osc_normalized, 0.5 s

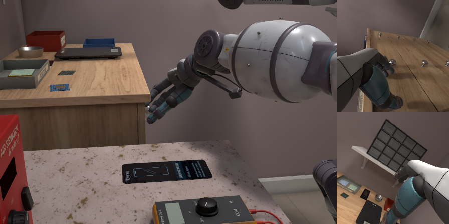R 673 -317 1266, 48 0 -88, 88 0 48, 119, tips 21 -14 152, 30 130 154, 6 130 155. L 773 23 775, 70 -5 -71, 7 100 -1, 72, tips 21 -11 153, 30 -104 155, 4 -103 154. Camera 868 930 1083, -14 -94 -32, -99 15 0

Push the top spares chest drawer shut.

[-0.001, 0.004, 0.000, 0.000, 0.000, 0.000, -1.00, 0.000, 0.000, 0.000, 0.000, 0.000, 0.000, 0.000, 0.000, 0.000, -0.044, 0.006, 0.010, 0.000, 0.000, 0.000, -0.24, 0.000, 0.000, 0.000, 0.000, 0.000, 0.000, 0.011, -0.006, 0.000]
